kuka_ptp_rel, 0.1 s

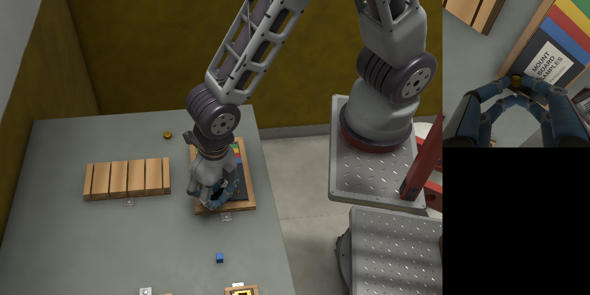R joints -39 25 122 1 32 166, 635 291 903, 0 1 -100, -60 -80 -1, 17, tips 18 -17 146, 18 16 147, -18 5 143, -18 -7 143. Torso joints 401. Base. Camera 518 815 1660, 13 -66 -74, -98 -19 0

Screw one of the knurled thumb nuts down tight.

GRIP(20.3)
SET_thumb({thumb_x -0.1, thumb_y -2.6, thumb_z 0.4})
SET_index({index_x 0.0, index_y 2.7, index_z 1.0})
SET_middle({middle_x 0.0, middle_y 2.5, middle_z 0.4})
SET_ring({ring_x 0.0, ring_y -2.5, ring_z 0.4})
